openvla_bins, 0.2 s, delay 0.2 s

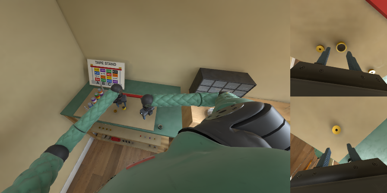R 16 161 804, -1 64 77, 75 -51 43, 52. L -213 82 883, 0 65 76, 99 -9 8, 52. Base. Camera 1618, 0 -64 -77

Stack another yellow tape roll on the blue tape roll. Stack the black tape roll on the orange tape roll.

155 144 121 128 128 128 121 128 128 128 127 127 127 121 128 128 128
